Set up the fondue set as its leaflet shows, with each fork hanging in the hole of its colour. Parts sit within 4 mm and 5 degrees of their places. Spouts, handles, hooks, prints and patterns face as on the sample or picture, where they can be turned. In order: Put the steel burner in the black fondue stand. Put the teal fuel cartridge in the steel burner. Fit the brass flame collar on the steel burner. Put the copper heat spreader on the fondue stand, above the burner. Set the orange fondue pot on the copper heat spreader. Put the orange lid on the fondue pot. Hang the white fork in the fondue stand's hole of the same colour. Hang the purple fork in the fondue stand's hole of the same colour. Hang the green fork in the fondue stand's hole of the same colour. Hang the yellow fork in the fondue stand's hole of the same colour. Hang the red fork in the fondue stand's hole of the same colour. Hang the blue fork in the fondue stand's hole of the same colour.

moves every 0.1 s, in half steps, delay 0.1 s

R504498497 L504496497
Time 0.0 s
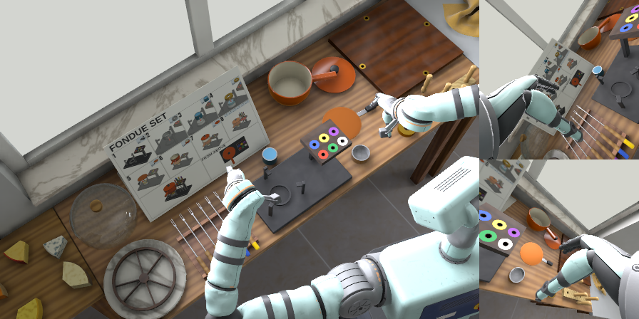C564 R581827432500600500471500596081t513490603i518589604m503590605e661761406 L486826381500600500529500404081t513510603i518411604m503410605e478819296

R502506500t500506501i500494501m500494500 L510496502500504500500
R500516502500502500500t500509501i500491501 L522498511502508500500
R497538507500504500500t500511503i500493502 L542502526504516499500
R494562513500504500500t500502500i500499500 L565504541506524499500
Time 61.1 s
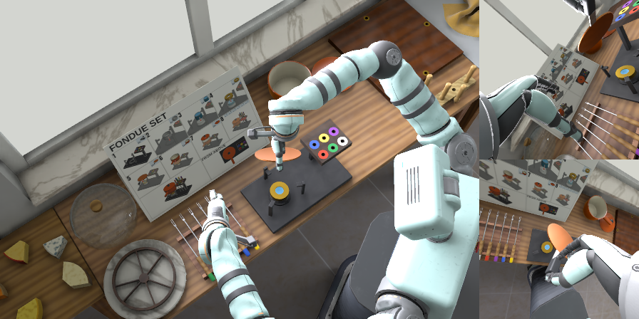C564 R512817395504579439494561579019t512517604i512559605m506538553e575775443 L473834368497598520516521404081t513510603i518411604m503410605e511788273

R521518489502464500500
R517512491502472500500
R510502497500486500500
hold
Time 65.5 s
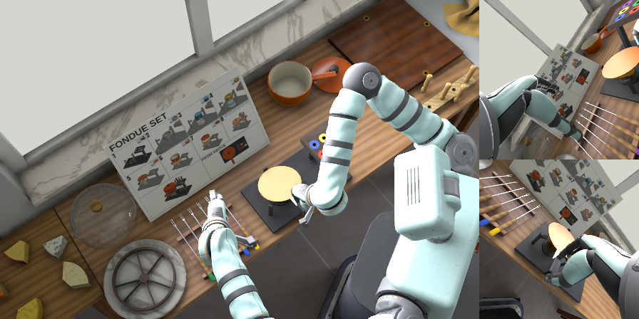C564 R527858382508599487445515582020t512516604i512558605m506538553e563781431 L473834368497598520516521404081t513510603i518411604m503410605e511788273

Rt502526493i505472488
R502496500t501520496i504477491
Rt501516497i503481493
Rt501514498i502484495
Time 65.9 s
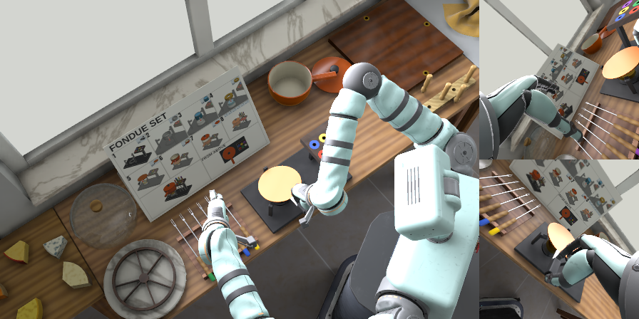C564 R527858382508599487445515582021t512514604i512557605m506538553e563781431 L473834368497598520516521404081t513510603i518411604m503410605e511788273

Rt501514498i502487496
Rt501513498i502488497
Rt502512498i502490497
Rt502511499i502490498
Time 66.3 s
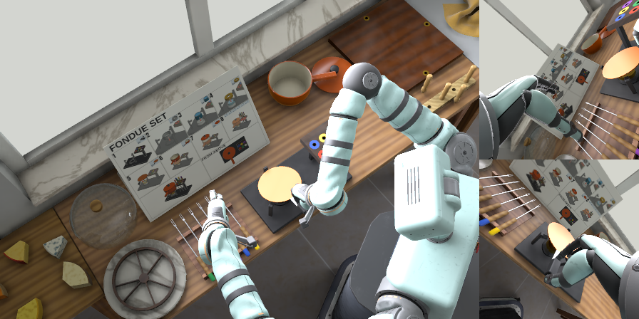C564 R527858382508599487445515582021t512514605i513558605m506538553e563781431 L473834368497598520516521404081t513510603i518411604m503410605e511788273

R504502501504500501500t501510499i501491498
R506510501507498505500t500509499
R508520497514498510500
R509528495518500511500i501491498
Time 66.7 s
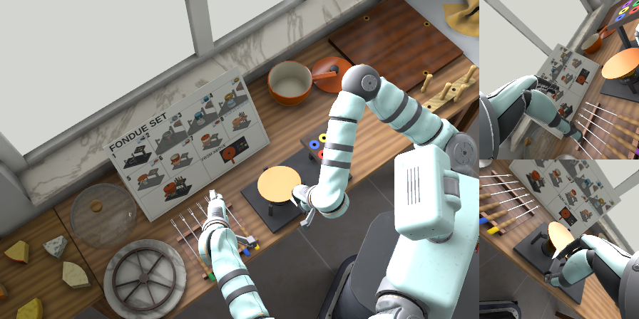C564 R528861382504600493444508582021t512514605i513558605m506538553e561781427 L473834368497598520516520404081t513510603i518411604m503410605e511788273

R509530493518500511500
R507526493516500512500t501508499
R507520495514500510500
R506512497509500507500
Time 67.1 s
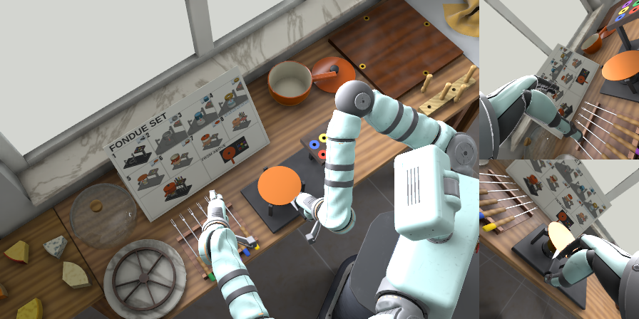C564 R529868381496600505444494582021t512514605i513558605m506538553e556782417 L473834368497598520516521404081t513510603i518411604m503410605e511788273

R504504499505500503500
hold
hold
hold
Rt501504499i501496499
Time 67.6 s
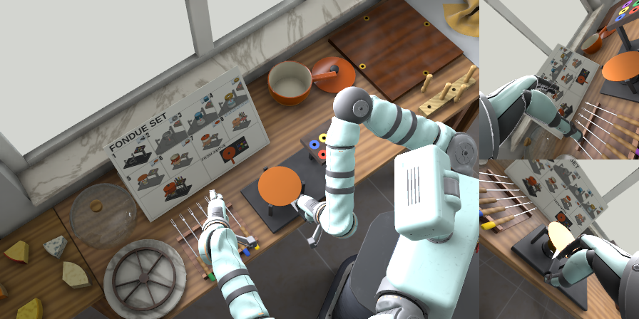C564 R529869381495600507444491582022t512514605i513559605m506538553e556783415 L473834368497598520516521404081t513510603i518411604m503410605e511788273

Rt499500500i500499500
Rt500499500i500501500
Rt500499500i500502500
Rt500498500i500502500
Rt500497500i500503500
Ri500506500m500499503
Rt501500500m500500505
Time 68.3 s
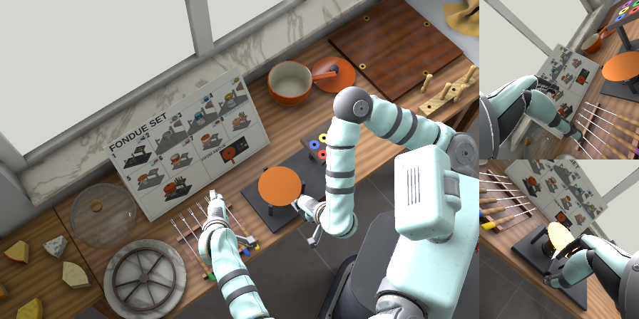C564 R529869381495600507444491582027t512511605i513562605m506538553e556782415 L473834368497598520516521404081t513510603i518411604m503410605e511788273

hold
Rt501502500m499500505
Rm499499504
Rt500501500m500499504
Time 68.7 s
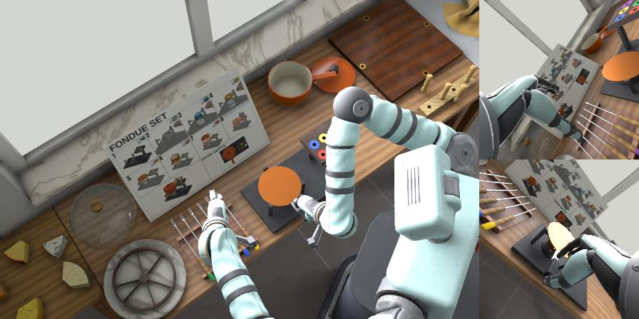C564 R529869381495600507444491582028t513511605i513566605m505537559e556782415 L473834368497598520516521404081t513510603i518411604m503410605e511788273

hold
hold
R504482501
R504460501
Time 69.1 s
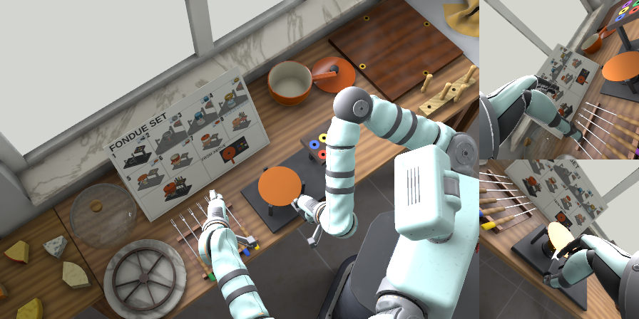C564 R529868381495600507444491582027t513512605i513566605m506537562e556782416 L473834368497598520516521404081t513510603i518411604m503410605e511788273

R502430502
R502406500
R504396499
R504400499
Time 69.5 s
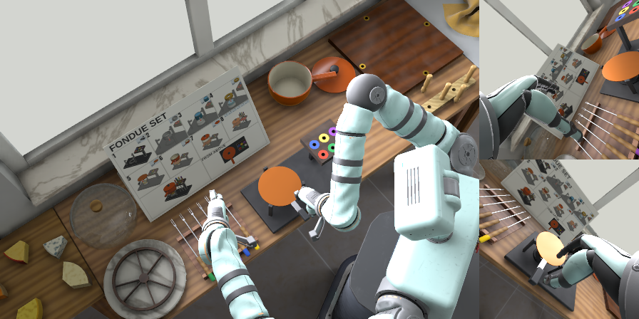C564 R529849381495600507444491582027t513512605i513567605m506537562e566770418 L473834368497598520516521404081t513510603i518411604m503410605e511788273

R502422500
R502450502
R500474502
hold
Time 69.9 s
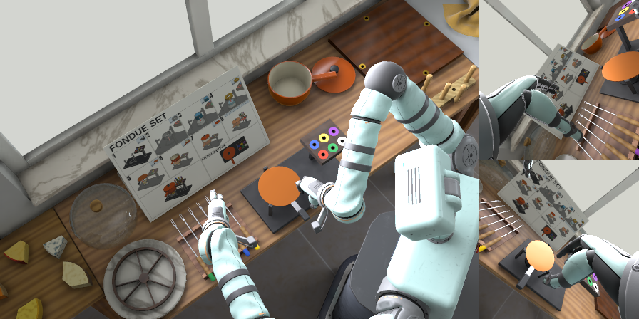C564 R529837381495600507444491582027t513512605i513567605m506537562e572764419 L473834368497598520516521404081t513510603i518411604m503410605e511788273

hold
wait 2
Rt500498501i500504501m499500504
Rt500491501i502511501m499501517
Rt500484500i504516500m498524537
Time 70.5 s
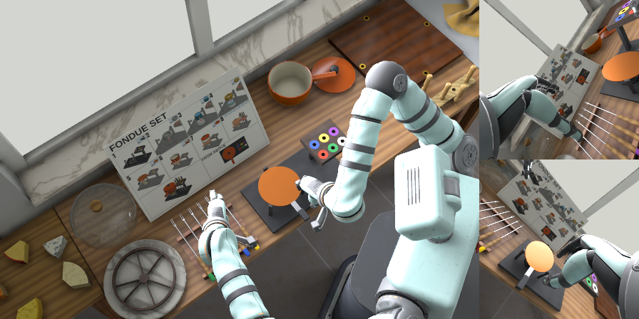C564 R529837381495600507444491582033t513509605i513571606m505536568e572764419 L473834368497598520516521404081t513510603i518411604m503410605e511788273

Rt500482498i505515499m498546537
Rt500486498i503512498m499544523
Rm500532506
Rm500515500
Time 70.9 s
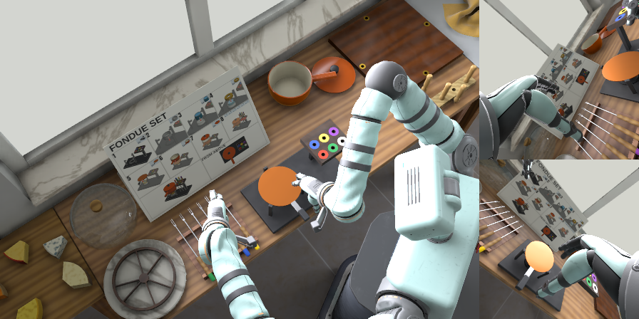C564 R529837381495600507444491582081t513490604i517588605m503582606e572764419 L473834368497598520516521404081t513510603i518411604m503410605e511788273

hold
hold
R505496517498506500500t500508501i500497501m500497500
R506496540496512499500t500513501i500491501m500491500
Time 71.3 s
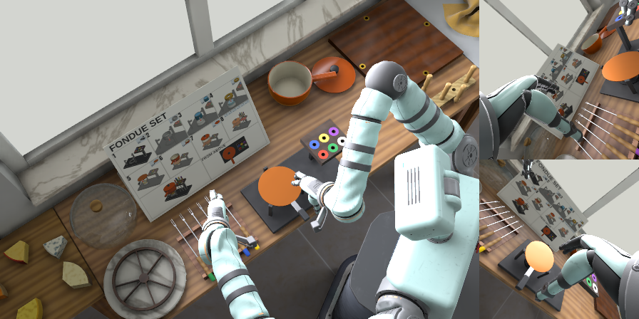C564 R529837382495600507445492583081t513491604i517588605m503588605e572764421 L473834368497598520516521404081t513510603i518411604m503410605e511788273

R508496568494522499500t500515501i500488501m500488500
R510496594492530499500t500513500i500490500m500488500
R512496605490534498500t500513500i500491499m500488500
R512496607490534498500t500514500i500490500m500488500
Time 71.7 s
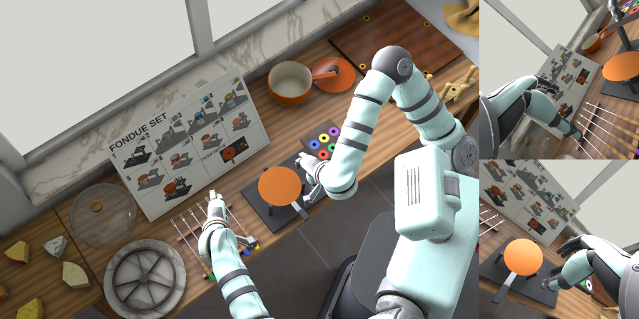C564 R530837401497600501463498593052t513509604i517574606m503573605e579765435 L473834368497598520516521404081t513510603i518411604m503410605e511788273

R512496607490536498500t500507500i500489500m500488500
R512494607490536498500t500504500i500489500m500495500
R513496609492536499500t500503500i500495500m500494500
R513498609492534499500t500500499m500499500
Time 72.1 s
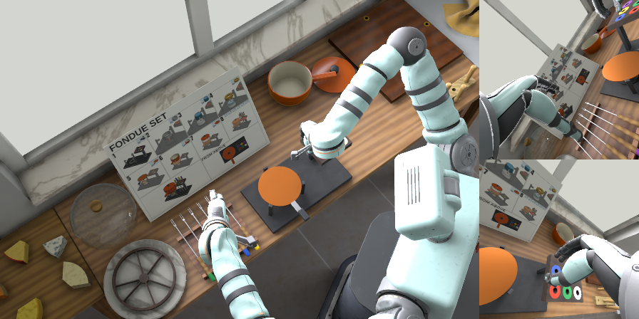C564 R532837425498600493490507599033t513517605i517561606m503563605e591769449 L473834368497598520516521404081t513510603i518411604m503410605e511788273

R512502607490534500500t500505499i500497499m500497499
R512508607490534502500t500499500i500498500m500499500
R512518605492534503500t500503500i500496500m500498500
R512528603492534503500t500500501i501500500
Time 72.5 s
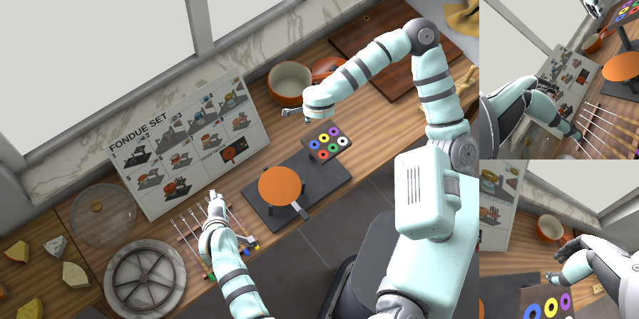C564 R534839448494599485516516597029t513519604i517559605m503561605e600775459 L473834368496598520516521404081t513510603i518411604m503410605e511788273

R511532601493534505500t500503500i500498500
R511534599495532507500t500499500i500501500
R511536599495532507500t500499500
R511538599493534505500t500499500
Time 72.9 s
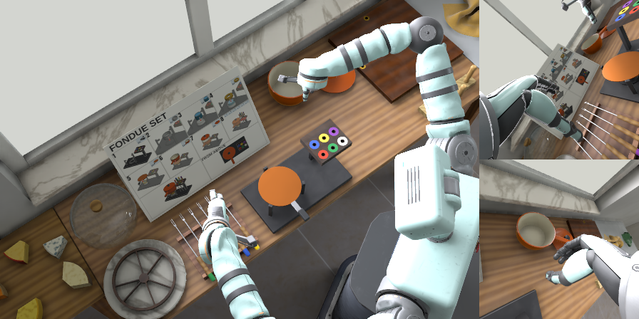C564 R535848471486597481539523589027t513519604i517559605m503560605e605783466 L473834368496598520516521404081t513510603i518411604m503410605e511788273

R511538597493532505500
R511536597493532507500
R511536597493532507500
R510536596495532507500
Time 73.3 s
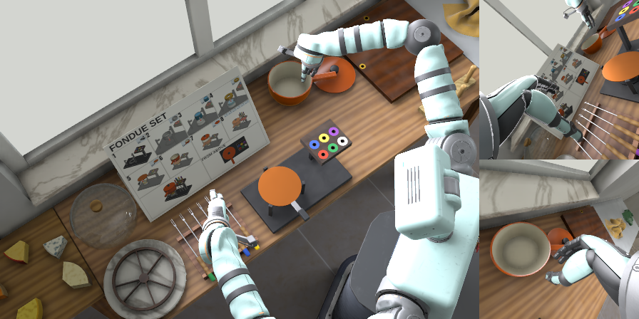C564 R537857493478595479559531575028t513519604i517559605m503560605e605791469 L473834368496598520516520404081t513510603i518411604m503410605e511788273

R510540592495530507500
R508544580497526507500
R505542548499516506500
R501534518501506504500
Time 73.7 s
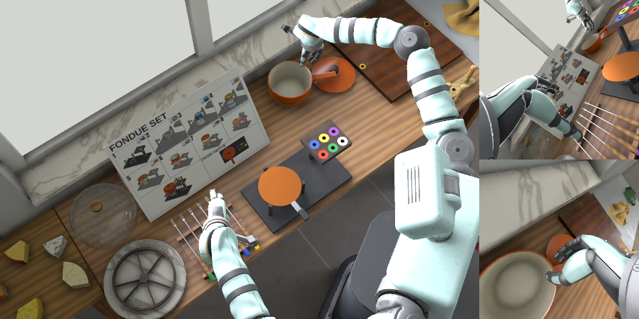C564 R538867510470593480570536561028t513519604i517559605m503560605e601799471 L473834369496598520516520403081t513510603i518411604m503410605e511788273

R500516502
hold
hold
hold
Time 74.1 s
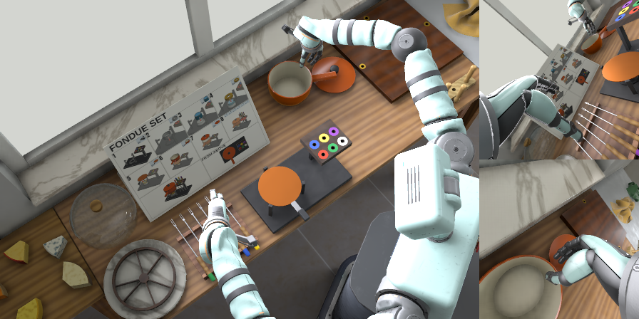C564 R538869510469593480570536561028t513519604i517559605m503560605e600800472 L473834368496598520516520404081t513510603i518411604m503410605e511788273

R500498498
hold
R502502498
R502510498
R499520496
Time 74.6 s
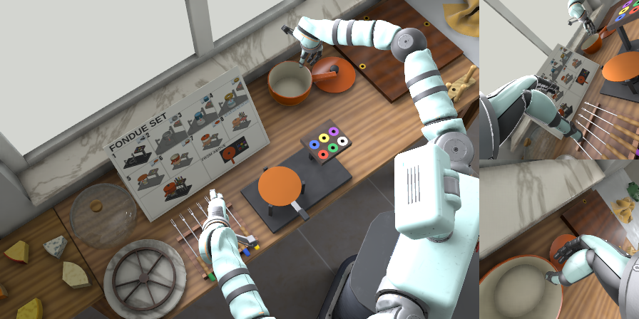C564 R538870511469593480570536561028t513519604i517559605m503560605e600801472 L473834369496598520516520404081t513510603i518411604m503410605e511788273

R499526496
R500530498
R502532498
R502528498
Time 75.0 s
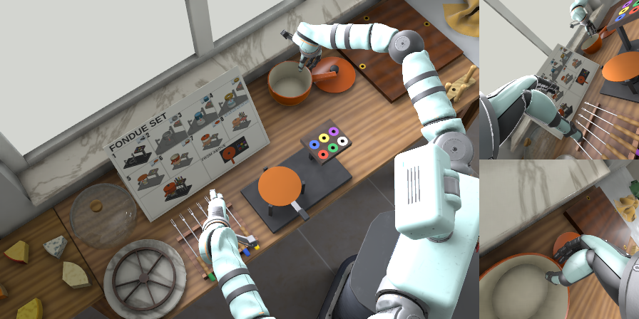C564 R538877510469593480570536561028t513519604i517559605m503560605e599805472 L473834369496598520516520404081t513510603i518411604m503410605e511788273

R504522497
R502512498
hold
hold
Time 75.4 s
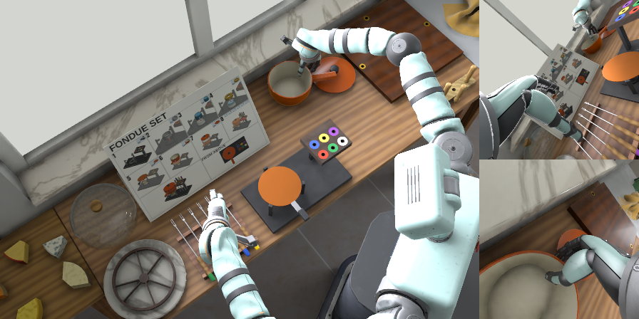C564 R538882510469593480570536561028t513519604i517559605m503560605e598807473 L473834369496598520516520403081t513510603i518411604m503410605e511788273

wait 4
R501496496
hold
R502496498
hold
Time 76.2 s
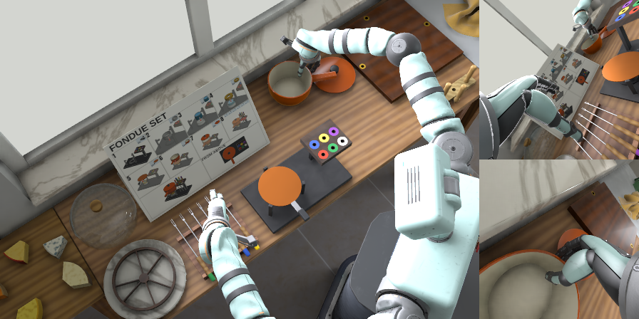C564 R537882510469593480570536561028t513519604i517559605m503559605e598807473 L473834369496598520516520404081t513510603i518411604m503410605e511788273

Rt500502500i500497500m500497500
Rt500505500i500495500m500495500
Ri500495500m500495500
Rt500504500i500495500m500495500
Rt500504500i500495500m500495500
Ri500495500m500495500
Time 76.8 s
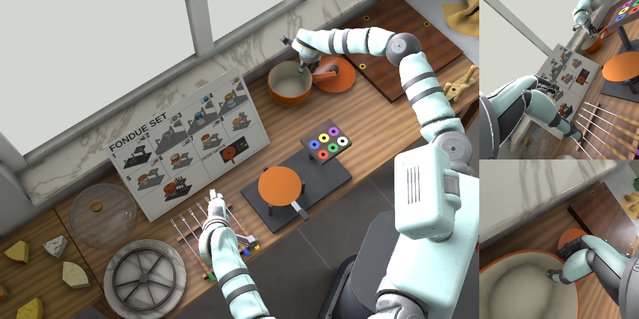C564 R537882510469593480570536561016t513524604i517553605m503553605e598807473 L473834369496598520516520404081t513510603i518411604m503410605e511788273

Rt500504500i500494500m500495500
Rt500504500i500499500m500495500
Rt500504500m500495500
Rt500504500m500494499
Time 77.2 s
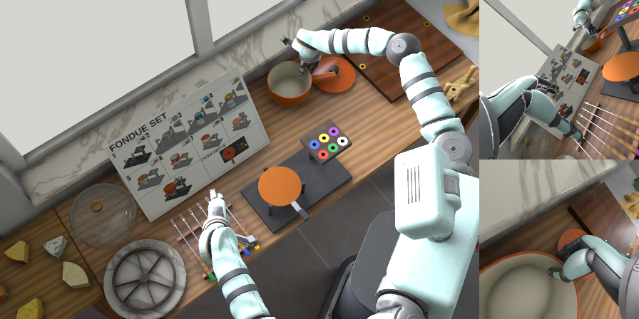C564 R538882510469593480570536561007t513529604i518549606m503548606e598807473 L473834369496598520516520403081t513510603i518411604m503410605e511788273

Rt500504500m500500499
Rt499504500
Rt500505499i500495499m500497499
Rt501515493i499488495m501492497
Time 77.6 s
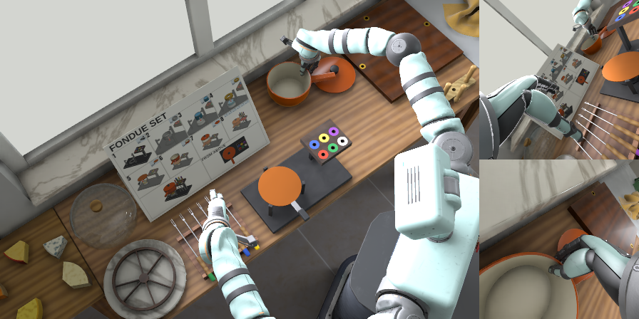C564 R537882510469593480570536561003t513533605i518549605m503546605e598807473 L473834368496598520516520404081t513510603i518411604m503410605e511788273

Rt503525487i499482492m501489495
Rt504526485i499484492m501489494
hold
Rt503526486m501488494
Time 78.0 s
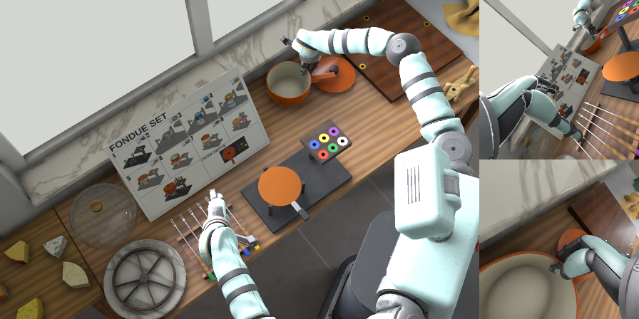C564 R537882510469593481570536561000t514534603i519544604m504545605e598807473 L473834369496598520516520403081t513510603i518411604m503410605e511788273

Ri497486493
hold
hold
R502480498
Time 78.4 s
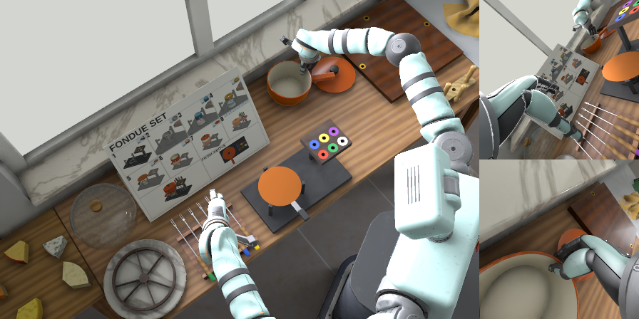C564 R537882510470593481571536561000t515534604i520544604m507545605e598807473 L473834369496598520516520403081t513510603i518411604m503410605e511788273

R503462495
R510440486i496488494m497486493 L502496498
R515422478
R518410475 L503496495500500500500
